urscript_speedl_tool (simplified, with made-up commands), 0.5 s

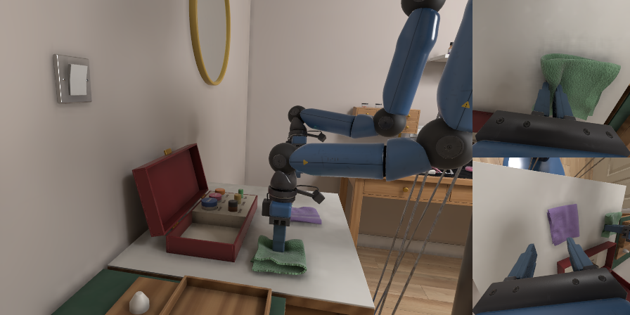R 231 285 1081, -3 87 -48, -6 -48 -87, 60. L 118 379 717, 0 100 0, -21 0 -98, 12. Base. Camera 404, 1 21 98, 100 -3 0

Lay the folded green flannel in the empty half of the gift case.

right: speedl(in_tool([0.000, 0.000, 0.000, 0.00, 0.00, 0.00]), a=5)
right: rq_move(92)
left: speedl(in_tool([-0.012, -0.009, -0.081, -0.01, 0.00, -0.96]), a=5)
left: rq_move(237)
set_base([0.000, 0.000, 0.000])
